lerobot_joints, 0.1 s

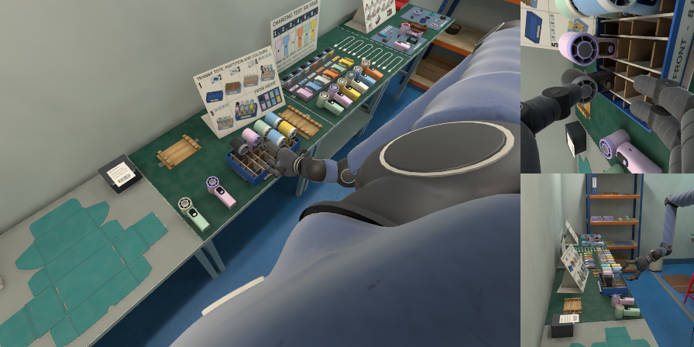R joints 50 80 -120 125 46 -32 -119, 554 -456 941, 85 7 -53, -53 -4 -85, 56, tips 0 -40 176, 15 39 178, -15 39 178. Torso joints 917. Base. Camera 107 -56 1721, 43 -35 -83, -64 -77 0
{"j1.pos": 50.2, "j2.pos": 80.2, "j3.pos": -119.9, "j4.pos": 124.9, "j5.pos": 46.3, "j6.pos": -32.5, "j7.pos": -118.6, "grip.pos": 37, "thumb_x.pos": 0.0, "thumb_y.pos": -39.6, "thumb_z.pos": 176.4, "index_x.pos": 15.2, "index_y.pos": 38.5, "index_z.pos": 178.2, "middle_x.pos": -15.2, "middle_y.pos": 38.5, "middle_z.pos": 178.1, "t1.pos": 917.3, "forward.pos": 0.0, "left.pos": 0.0, "turn_left.pos": 0.0}

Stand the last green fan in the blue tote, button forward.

{"j1.pos": 56.1, "j2.pos": 79.5, "j3.pos": -117.7, "j4.pos": 129.2, "j5.pos": 28.2, "j6.pos": -43.0, "j7.pos": -109.7, "grip.pos": 37, "thumb_x.pos": 0.0, "thumb_y.pos": -39.6, "thumb_z.pos": 176.4, "index_x.pos": 15.2, "index_y.pos": 37.9, "index_z.pos": 178.2, "middle_x.pos": -15.2, "middle_y.pos": 37.9, "middle_z.pos": 178.1, "t1.pos": 917.5, "forward.pos": -0.1, "left.pos": 0.0, "turn_left.pos": 0.0}
